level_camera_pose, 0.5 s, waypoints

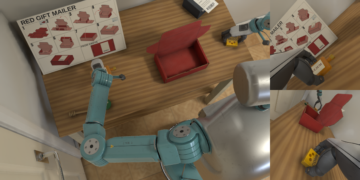R 493 1342 661, -3 100 0, -99 -2 12, 51, tips 15 13 124, 21 79 125, 4 79 125. L -144 1298 471, 0 100 0, 39 0 -92, 47, tips 15 -16 124, 21 -78 126, 4 -78 125. Base. Camera 2139, 1 96 29, 100 -1 0
R623836415497600500401498512051t500500500i500500500m500500500 L464824368500600500539500408047t500500500i500500500m500500500 B500500500

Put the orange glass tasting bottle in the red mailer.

R623836415497600500401498512037t500511499i500492499m500496499 L493817367500600501522501402032t501484498i500510499m500506499
